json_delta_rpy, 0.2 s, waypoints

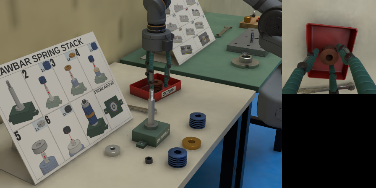R 585 -100 31, 0 0 -100, -80 -59 0, 60. Camera -71 1151 631, 45 -79 -41, -87 -50 0

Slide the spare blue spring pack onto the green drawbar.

{"arm": {"position": {"x": 0.0, "y": 0.0, "z": 4.0}, "rotation": {"roll": 0.0, "pitch": 0.0, "yaw": 0.1}}}
